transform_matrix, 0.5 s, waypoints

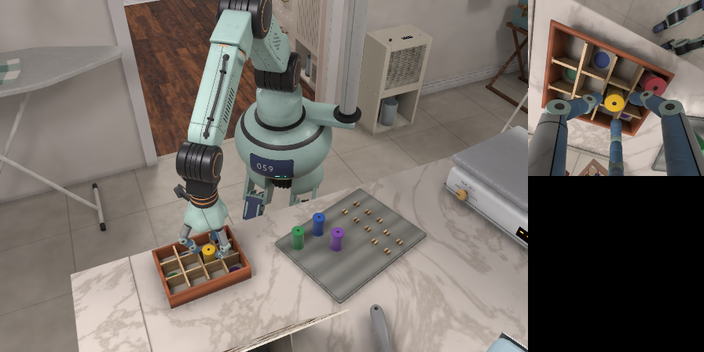R 532 -16 75, 0 -2 -100, -55 84 -2, 45, tips 0 -31 147, 26 15 147, -27 16 147. Base. Camera 1156 312 882, -72 -22 -65, -28 96 -2
matrix: -0.838 -0.546 0.000 0.532 -0.546 0.838 -0.023 -0.016 0.012 -0.020 -1.000 0.075; gripper: 0.045; thumb: 0.000 -0.031 0.147; index: 0.026 0.015 0.147; middle: -0.027 0.016 0.147
base: 0.000 0.000 0.000

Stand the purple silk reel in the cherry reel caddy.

matrix: -0.795 -0.529 0.296 0.505 -0.548 0.836 0.022 0.042 -0.259 -0.145 -0.955 0.111; gripper: 0.046; thumb: 0.000 -0.030 0.147
